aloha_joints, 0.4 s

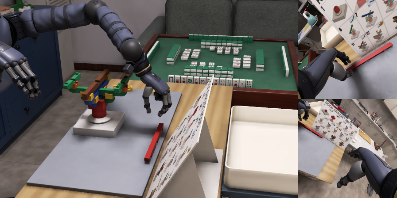R joints 93 78 -51 123 87 -98 43, 425 -334 329, 0 0 -100, 100 0 0, 96, tips 15 -12 123, 21 106 124, 4 106 125, -13 107 122, -28 104 102. L joints 101 16 -112 71 79 -61 64, 675 68 107, -13 -1 -99, -99 -6 13, 24, tips 15 -28 124, 23 -66 126, 7 -66 126, -10 -40 66, -21 -40 59. Torso joints 609. Camera 1033 -1199 743, -26 87 -41, 96 28 -2
[1.757, 0.283, -1.946, 1.232, 1.380, -1.063, 1.118, 0.25, 0.015, -0.028, 0.124, 0.023, -0.066, 0.126, 0.007, -0.066, 0.126, -0.010, -0.040, 0.066, -0.021, -0.040, 0.059, 1.626, 1.353, -0.899, 2.151, 1.519, -1.714, 0.752, 1.00, 0.015, -0.012, 0.123, 0.021, 0.106, 0.124, 0.004, 0.106, 0.125, -0.013, 0.107, 0.122, -0.028, 0.104, 0.102, 0.609]

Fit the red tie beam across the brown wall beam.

[1.684, 0.231, -1.981, 1.132, 1.373, -0.993, 1.102, 0.25, 0.014, -0.027, 0.124, 0.023, -0.066, 0.126, 0.007, -0.065, 0.126, -0.010, -0.040, 0.065, -0.021, -0.039, 0.058, 1.625, 1.354, -0.899, 2.152, 1.520, -1.713, 0.752, 1.00, 0.015, -0.012, 0.123, 0.021, 0.106, 0.124, 0.004, 0.106, 0.125, -0.013, 0.107, 0.122, -0.028, 0.104, 0.102, 0.610]
